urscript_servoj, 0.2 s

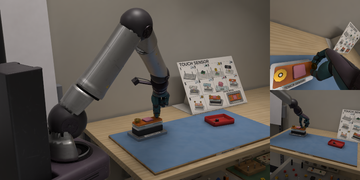R joints 30 39 40 99 -6 19 -33, 595 78 101, -1 0 -100, 82 58 -1, 20, tips 14 30 124, 24 64 125, 6 65 125, -10 43 56, -22 41 51. Torso joints 689. Base. Camera -451 -729 571, 72 64 -26, 66 -75 -1
servoj([0.5151, 0.6794, 0.6974, 1.7211, -0.0982, 0.3372, -0.5804])
rq_move(203)
set_thumb([0.014, 0.030, 0.124])
set_index([0.024, 0.064, 0.125])
set_middle([0.006, 0.065, 0.125])
set_ring([-0.010, 0.043, 0.056])
set_little([-0.022, 0.041, 0.051])
set_torso([0.689])
set_base([0.000, 0.000, 0.0000])

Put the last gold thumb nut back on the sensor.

servoj([0.1629, 0.5403, 0.3026, 1.8017, -0.1066, 0.1861, -0.1230])
rq_move(242)
set_thumb([0.015, 0.048, 0.119])
set_index([0.022, 0.056, 0.122])
set_middle([0.006, 0.057, 0.123])
set_ring([-0.011, 0.042, 0.056])
set_little([-0.021, 0.041, 0.051])
set_torso([0.687])
set_base([0.000, 0.000, -0.0003])
